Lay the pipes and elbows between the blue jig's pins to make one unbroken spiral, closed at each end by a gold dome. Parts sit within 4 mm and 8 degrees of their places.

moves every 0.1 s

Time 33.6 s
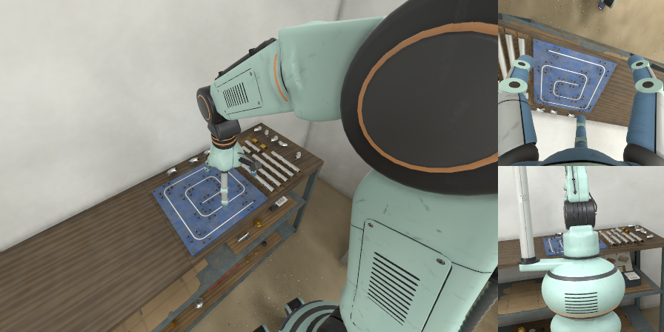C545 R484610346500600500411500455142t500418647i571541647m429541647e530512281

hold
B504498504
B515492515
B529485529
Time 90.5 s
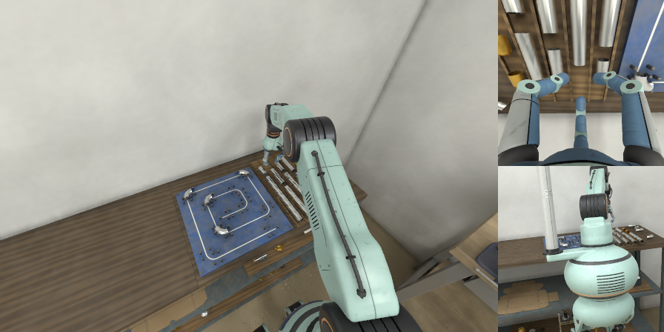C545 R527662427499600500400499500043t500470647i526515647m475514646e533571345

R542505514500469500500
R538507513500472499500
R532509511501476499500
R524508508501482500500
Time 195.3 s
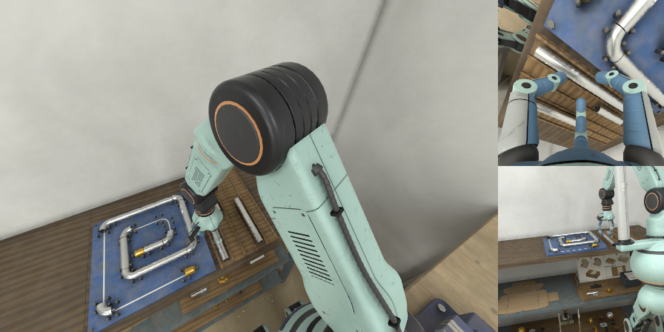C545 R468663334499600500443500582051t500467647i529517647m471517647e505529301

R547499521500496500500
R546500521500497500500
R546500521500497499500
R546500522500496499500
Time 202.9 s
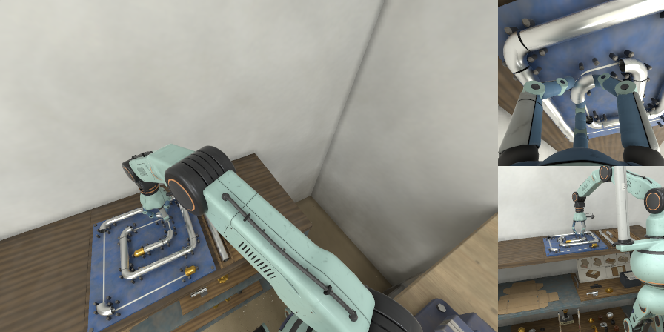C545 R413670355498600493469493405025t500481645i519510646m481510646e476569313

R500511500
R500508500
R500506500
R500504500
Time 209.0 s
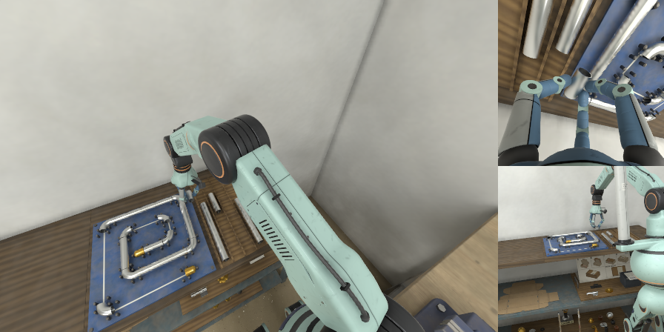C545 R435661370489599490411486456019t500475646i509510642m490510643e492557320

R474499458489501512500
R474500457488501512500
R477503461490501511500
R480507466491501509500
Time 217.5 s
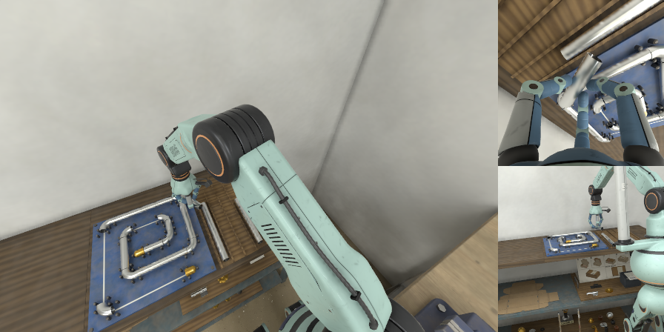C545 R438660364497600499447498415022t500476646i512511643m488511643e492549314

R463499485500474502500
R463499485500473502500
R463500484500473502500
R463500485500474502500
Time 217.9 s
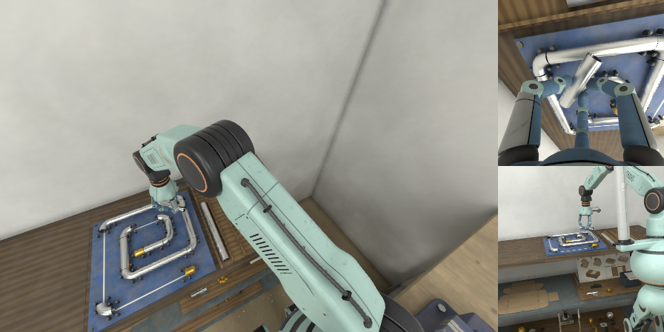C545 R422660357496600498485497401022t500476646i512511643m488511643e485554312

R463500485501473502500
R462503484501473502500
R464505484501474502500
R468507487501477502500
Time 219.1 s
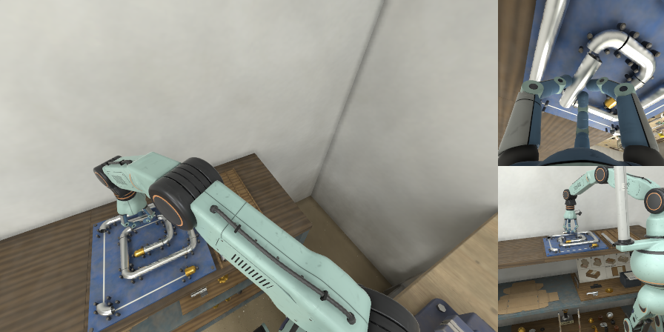C545 R397664347492600496544500410022t500476646i512511643m488511643e471571307

R500502500
R499504500500499500500
R499505501
R500505501
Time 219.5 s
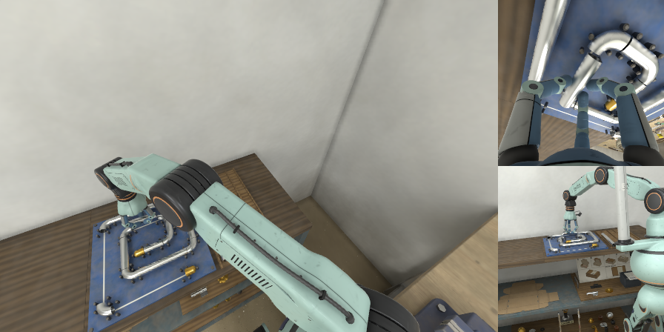C545 R397666347493600496545500411022t500476646i512511643m488511643e471572307

R502504501
R502503501
R501502500501500499500
R500503500501500498500
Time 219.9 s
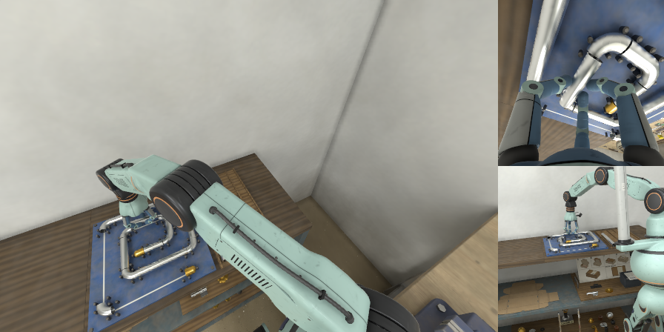C545 R398667347494600497545500411022t500476646i512511643m488511643e470573307

R499507499502500496500
R499511499503500495500
R498511499502500496500
R499509500501500498500
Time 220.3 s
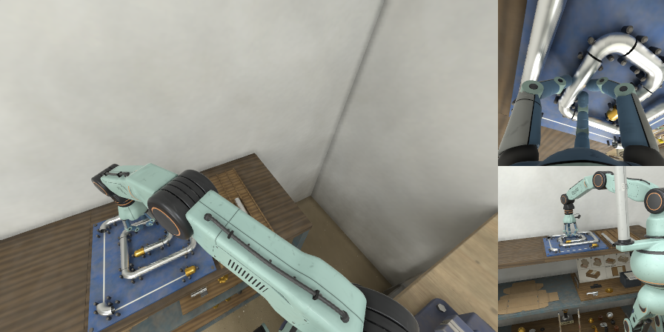C545 R397671347499600500545500411022t500476646i512511643m488511643e468579306

R500505500
R500503500i495494497m504494497
Rt500508497i499496499m501496499
Rt500501499i506500502m493500502
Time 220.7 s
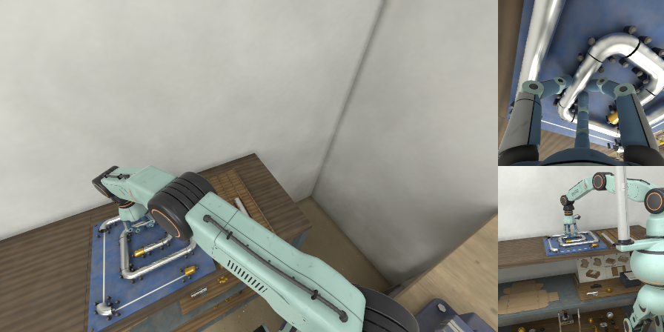C545 R397673347500600500545500411022t500476646i512512643m488512643e467580306

Rt500496500i511503503m488503503
Rt500495500i512503503m487503503
Rt500496501i512502503m488502503
Ri506501501m495501501
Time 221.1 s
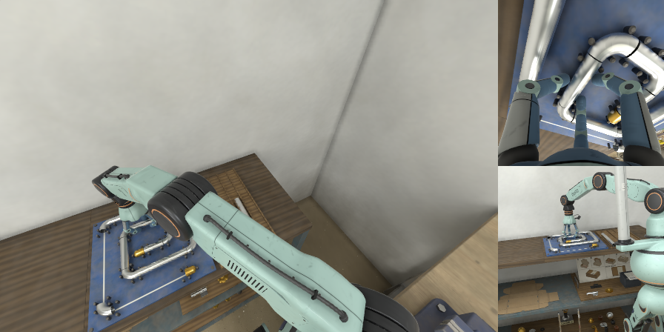C545 R397673347500600500545500411041t500471647i525514647m475514647e468580306

Rt500500501i501500500m499500500
Rt500501500i499500500
Rm501500500
Rm501500500
R500499500
R500495500
R500489500
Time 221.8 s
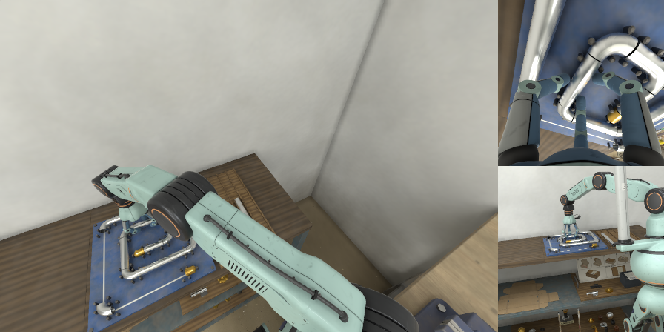C545 R397672347500600500545500411041t500472647i525514647m475514647e468580306

R502484500500501500500
R507481500500503500500t500498500i501501500m499501500
R517482500500507500500
R526486500500512500500t500499500
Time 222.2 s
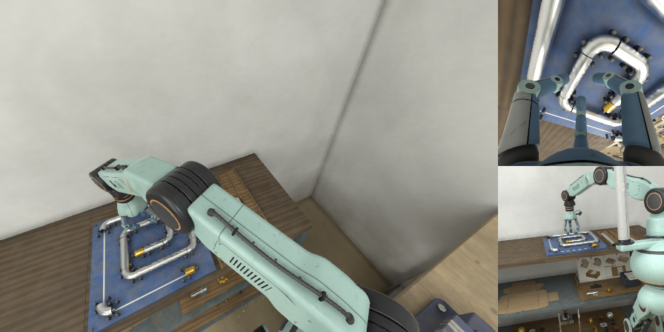C545 R401664347499600500540500408042t500471647i525515647m475515647e471570306

R537492501500517500500
R545498501500520500500
R550500501500522499500
R553500501499523499500
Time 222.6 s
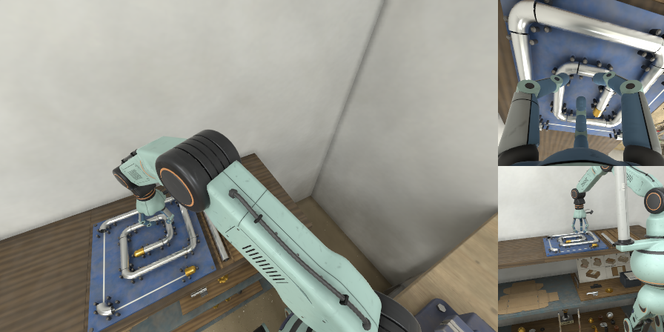C545 R419663347499600501512501401043t500470647i526515647m474515647e480554306

R554500501499524500500
R553499500500524499500
R553500500500523499500
R554500501500523499500
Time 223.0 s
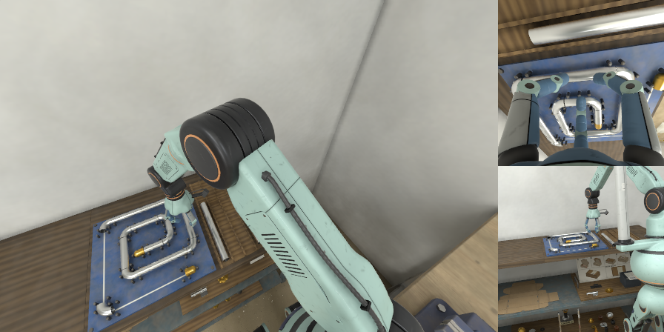C545 R443663348499600501476500403043t500470647i526515647m474515647e493541307

R553500501499523499500
R554500501499524499500
R553501501500524500500
R553502501500524500500
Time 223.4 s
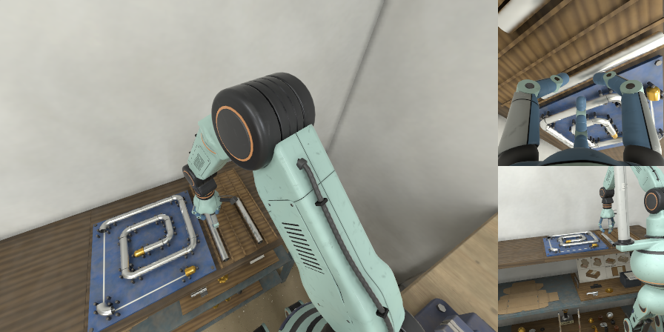C545 R466663348499600500443500418043t500470647i526515647m474515647e504533307

R553504501500523499500
R551506501500522499500
R546507501500521499500
R541507501500519499500
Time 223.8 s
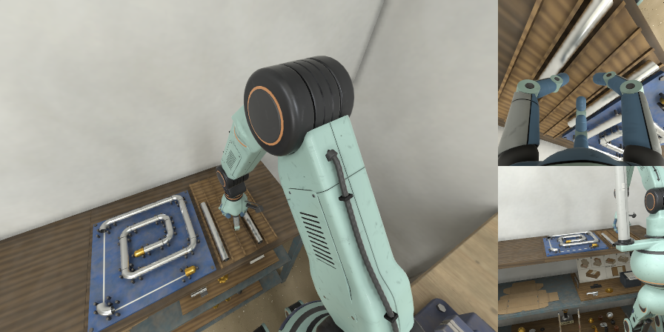C545 R488665348499600501419500442043t500470647i526515647m474515647e514529309

R531506501500514499500
R519504500500508499500
R509502500
R502501500500501500500
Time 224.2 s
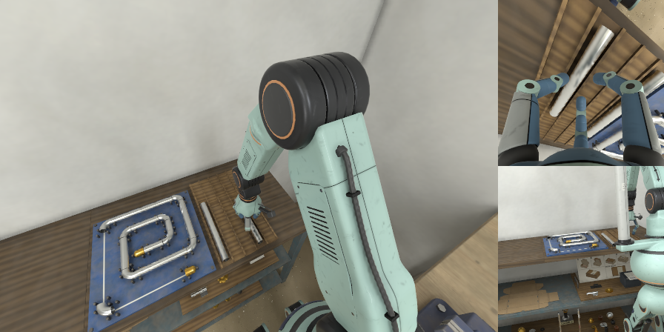C545 R498667349500600501411500454043t500471647i526515647m474515647e517529310

R500500500
hold
R499501501
R497505505
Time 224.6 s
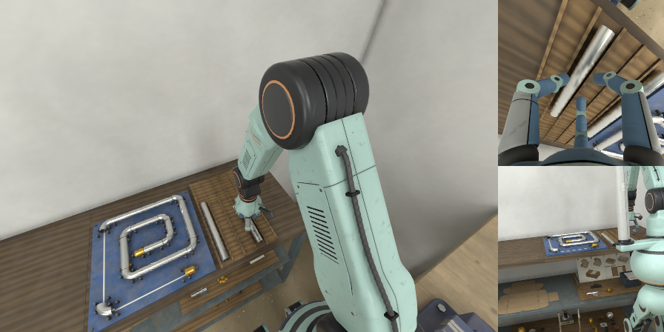C545 R498668349500600501411500454043t500471647i526515647m474515647e517529311

R495509508
R494512509
R495513508500501500500
R497510506
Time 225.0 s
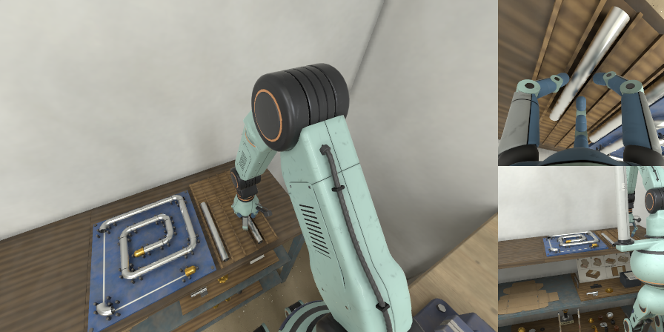C545 R496673352500600500411500455043t500471647i526515647m474515647e515534315

R499508504500500500500
R500505501
R500502500
R499501500
Rt500507500i495497500m505497500
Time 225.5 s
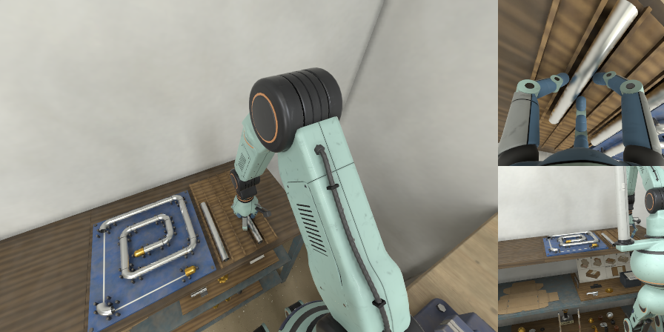C545 R495674353500600500411500455043t500471647i526515647m475515646e514536317

Rt500503499i497499499m502498499
Rt500508498i490495497m509495497
Rt500511496i486492494m514492494
Rt500512495i485491493m515491493
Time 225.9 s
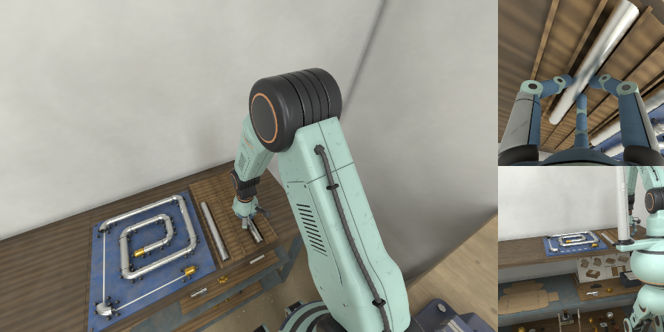C545 R495675353500600500411500455026t500476646i516511644m484511644e514536317

Rt500513495i488492494m512492494
Rt500513495m508492496
hold
hold
R500494500
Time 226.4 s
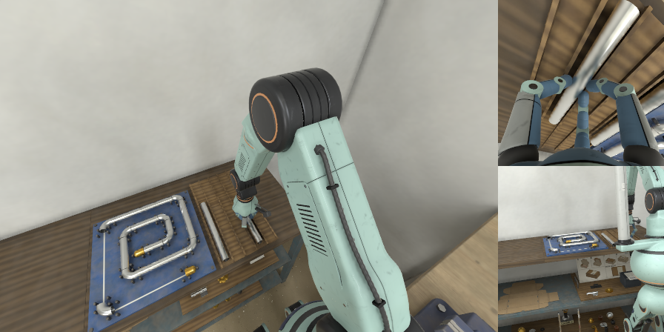C545 R495675353500600500411500455021t500476646i511511643m489511643e514536317

R500488500
R498482498500501500500
R495477495500503500500
R489475490500507500500
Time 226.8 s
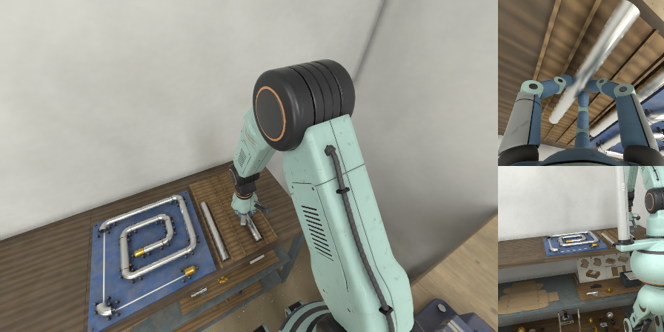C545 R494667352500600500410500457021t500476646i511511642m489511643e516531312

R481476484500512499500
R472484478500517499500
R466492473500520500500
R463498470500522500500
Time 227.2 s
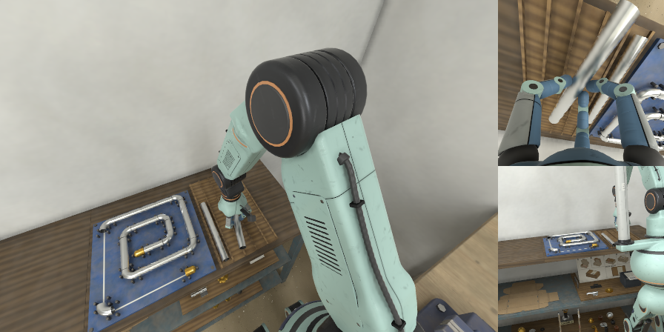C545 R483660343501600501402501479021t500476646i511511642m489511643e513526304

R462499469500524500500
R461499468500524500500
R461499468500524500500
R461499468501524500500
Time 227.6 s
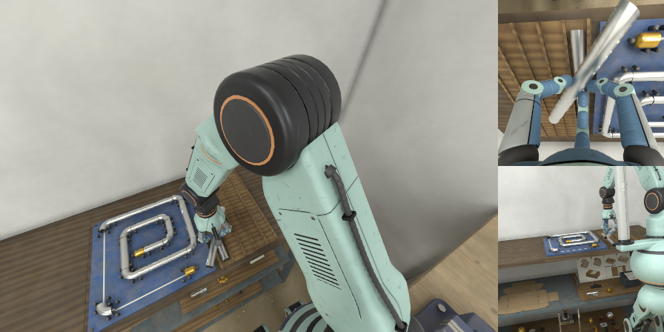C545 R466660329502600501401501514021t500476646i511511642m489511643e505527298

R461499468501525500500
R461499468500524500500
R462499469500524500500
R461500468500524500500
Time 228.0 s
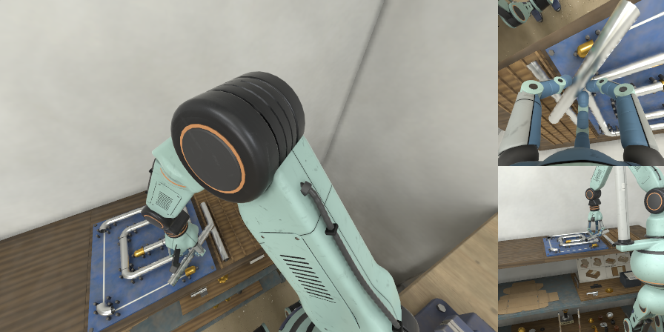C545 R449660315503600502413502549021t500476646i511511642m489511643e495529292

R461501469501524501500
R461503468501525501500
R462505468501524500500
R465507471500522500500
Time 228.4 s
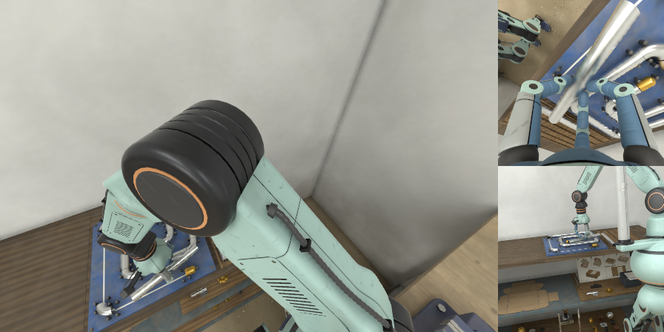C545 R432661301504600502436501577021t500476646i511511642m489511643e485534285

R470507476500519501500
R479505483501513501500
R487503489501508500500
R493501495500504500500
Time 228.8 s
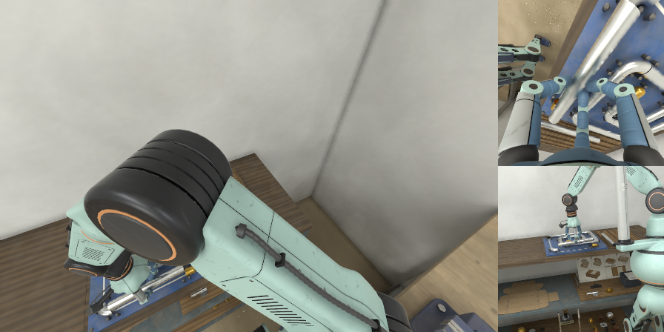C545 R422664293504600503454500589021t500476646i511511642m489511643e479539281

hold
R500499500
hold
hold
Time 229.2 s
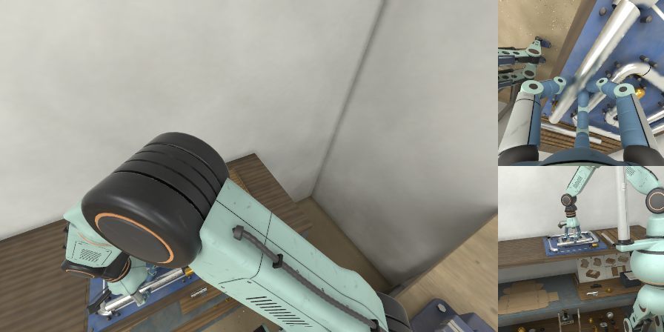C545 R422664293504600502455500589021t500476646i511511642m489511643e478539281

R500502500
R500504500
R500505500
R500504500
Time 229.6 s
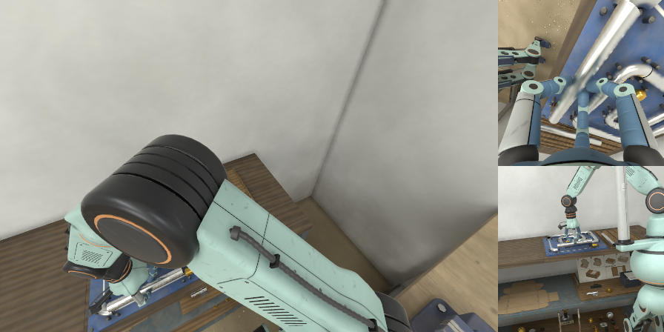C545 R421666293504600502455500589021t500476646i511511642m489511643e478540281

R499503500
R498503499
R499503499499499501500
R500504500499499502500
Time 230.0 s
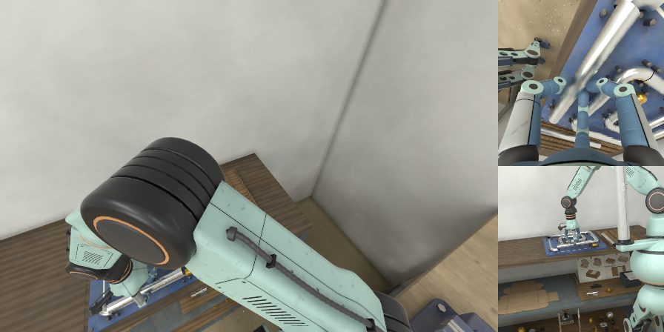C545 R421667293503600501454500589021t500476646i511511642m489511643e477541282

R501507501499500502500
R502511501499500502500
R501510500499500502500
R501508500
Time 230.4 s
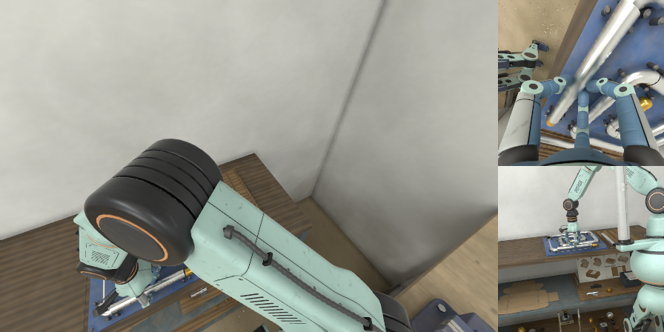C545 R421671293500600500454500589021t500476646i511511642m489511643e476543283

R501505500
R501503500i494493497m505493496
Rt500509497i499496499m501496499
R500500500t500501499i507500502m493500502
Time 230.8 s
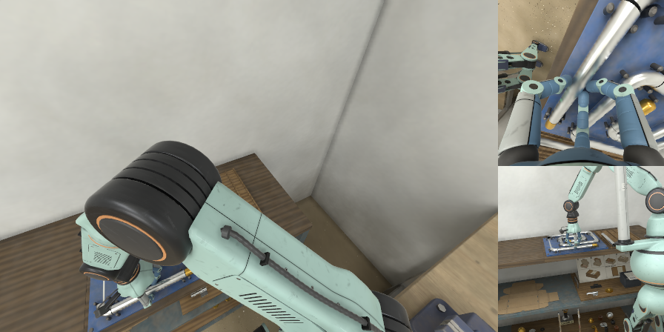C545 R422673293500600500454500589021t500476646i510512643m489511643e475544283

Rt500496501i512504504m488503504
Rt500496501i514504504m487504504
Rt500496500i513503503m487503502
Rt500498500i506500501m494501501
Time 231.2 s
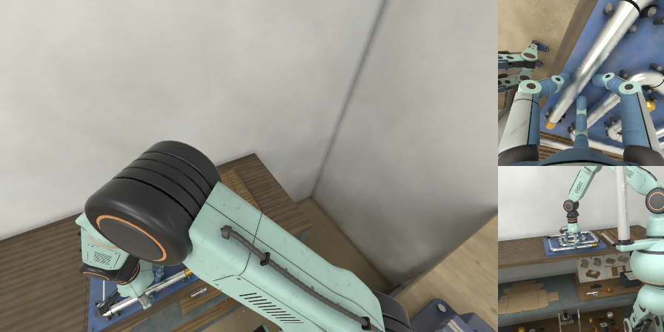C545 R421673293500600500454500589041t500472647i525515647m475515647e476544283

Ri501499500m498500500
Rm501500500
Rt500501500
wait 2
R500495500
R500489500
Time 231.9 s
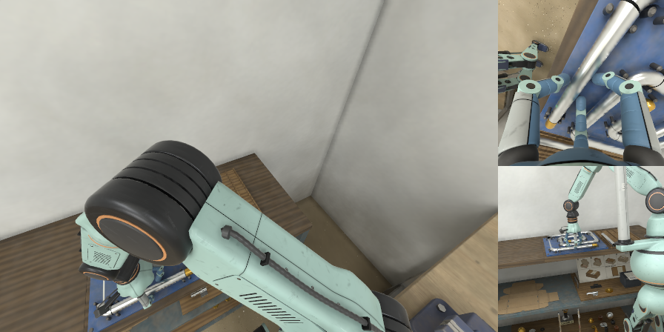C545 R421672293500600500454500589041t500472647i525514647m475515647e476543283

R502483502500502500500
R504481506500504500500t500498500i501501500m499500500
R508482513500509500500
R513486521500515500500
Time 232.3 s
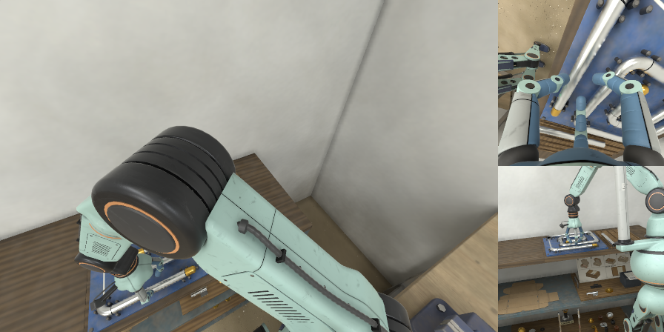C545 R423664296500600500460500592042t500471647i525514647m475515647e481538284

R518493529500522500500
R522498535500526500500
R525500540500529500500
R527500542500531500500
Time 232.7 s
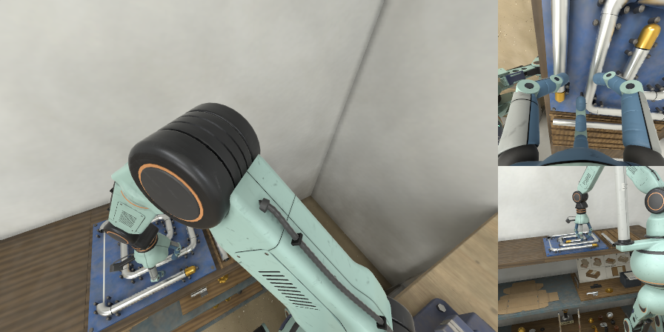C545 R433663310500600500497500600043t500470647i526515647m474515647e487535290

R527500541500531500500
R527500541501531500500
R526500542501531499500
R526500542500531499500
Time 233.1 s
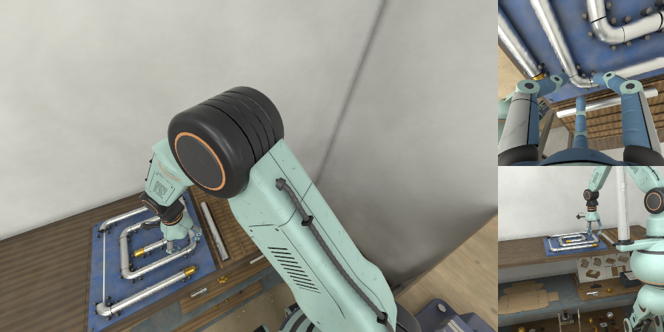C545 R445663329500600500544500590043t500470647i526515647m474515647e493535299

R526503541500531500500
R527506541501530500500
R524508537501527499500
R520508532501524499500
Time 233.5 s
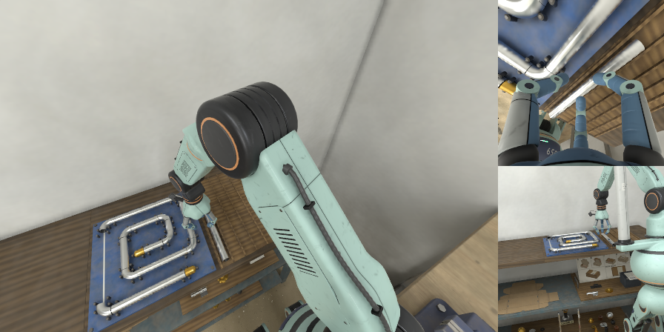C545 R456665346500600500579500562043t500470647i526515647m474515647e498537307

R514507524501517500500
R510505515500511500500
R505503507500506500500
hold
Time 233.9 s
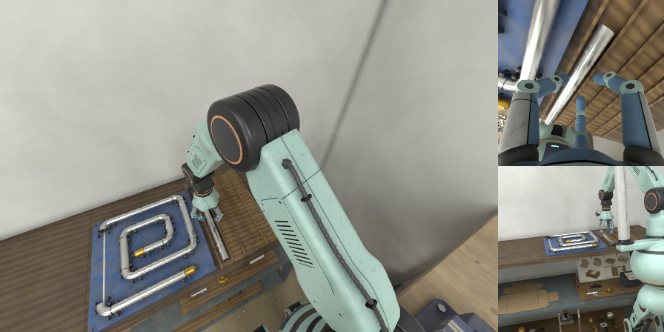C545 R461667354500600500589501545043t500470647i526515647m474515647e500540312

hold
hold
hold
R505505491
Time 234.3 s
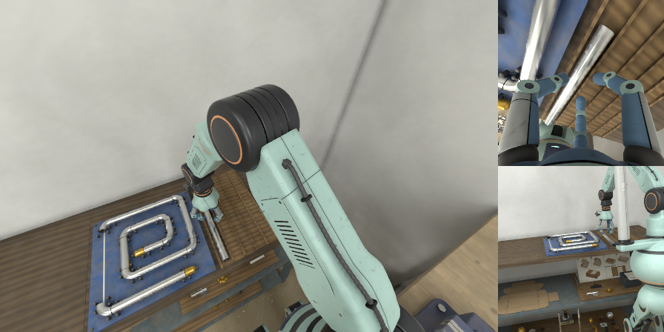C545 R461667354500600500589500546043t500470647i526515647m474515647e500540312

R509510482
R510512479
R509512482
R506511488
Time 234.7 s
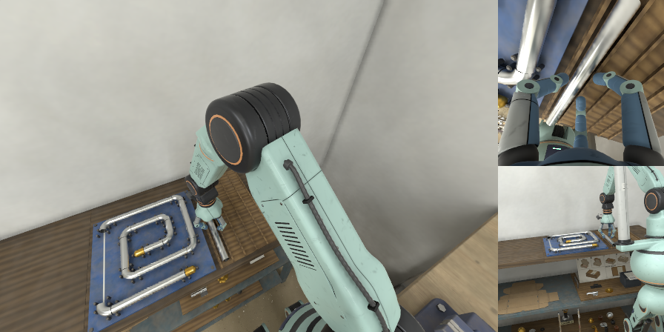C545 R464672346500600500589500546043t500470647i526515647m474515647e499539310

R504508493
R502505497
R501503499
hold
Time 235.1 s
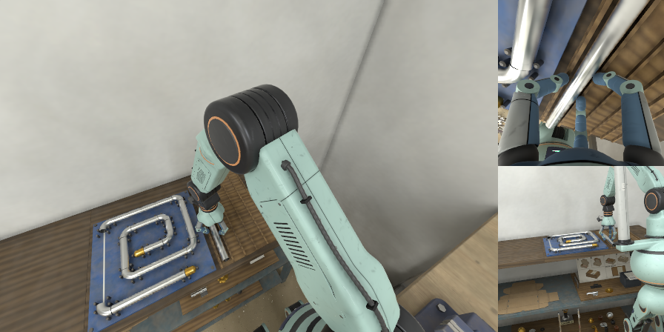C545 R465674344500600500589500546043t500470647i526515647m474515647e499539311

Rt500506500i495497500m506497500
Rt500503499i498499499m502499499
Rt500506498i492495497m508496497
Rt500510496i486492494m513492494
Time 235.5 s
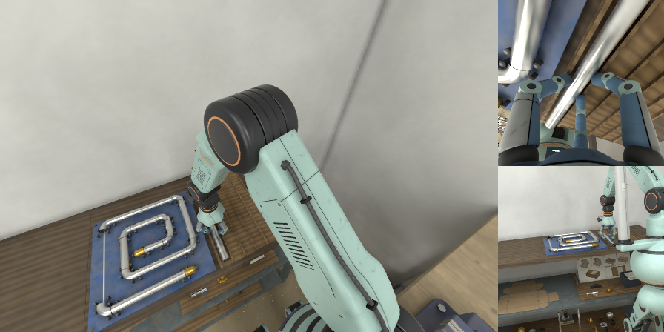C545 R465675344500600500589500546036t500474646i522513646m478513646e499539311

Rt500514495i483490492m517490492
Ri487492494m513492494
Rt500513495i491492495m510492495
Ri493492496m507492496
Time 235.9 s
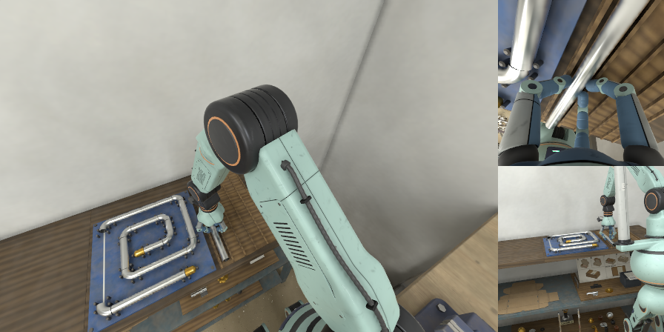C545 R465675344500600500589500546021t500476645i511511642m489511642e499539311

hold
R500499500
R500494500
R499488500
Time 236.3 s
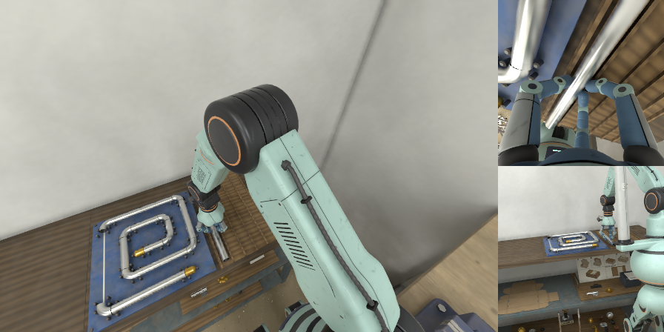C545 R466674344500600500589500546020t500476646i510511643m490511643e499539310

R497482499
R494477498
R486475495
R476476492
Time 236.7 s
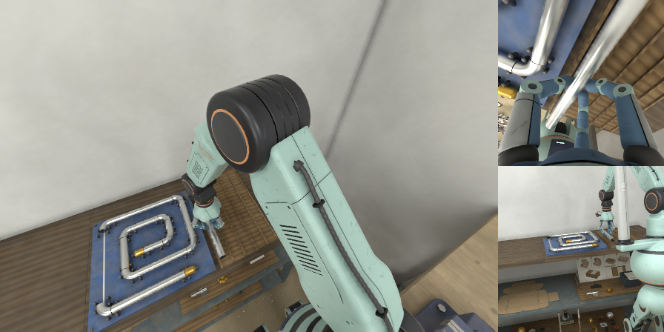C545 R462665343500600500589500546020t500476646i510511643m490511643e501534306

R466484488
R460492486501500500500
R455497485
R453499483
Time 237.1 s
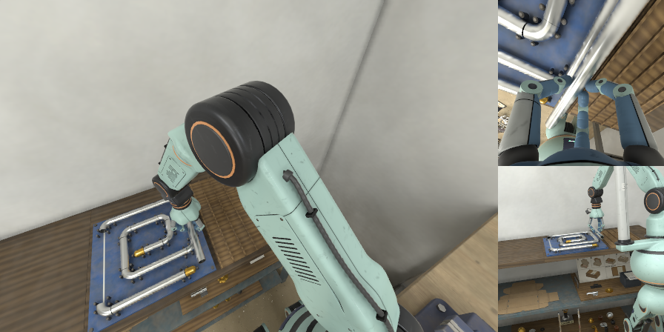C545 R446660337500600501589499546020t500476646i510511643m490511643e495535301

R452499483500500501500
R453499483
R452499483
R452499483501500501500
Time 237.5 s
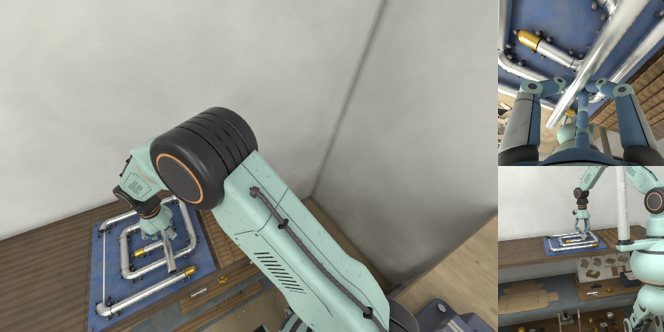C545 R424660329500600501589500546020t500476646i510511643m490511643e484543298

R453499483
R453499483
R453500484
R453501483
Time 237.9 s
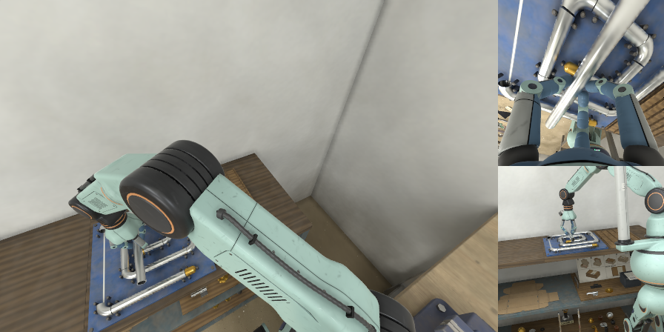C545 R403660322500600502589500546020t500476646i510511643m490511643e473553293

R453503483501500501500
R454505484
R458506485
R463506488
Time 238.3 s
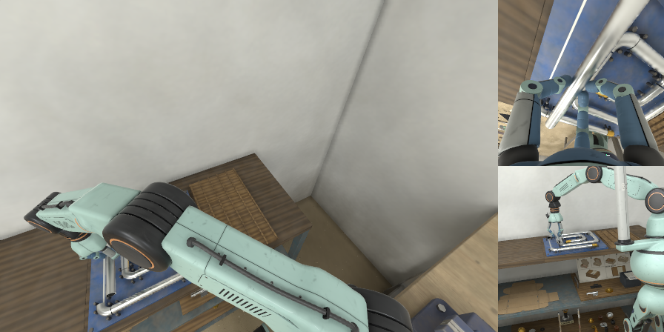C545 R384662315500600502589499546020t500476646i510511643m490511643e462571289

R473505491500500502500
R482503494
R491500497
hold
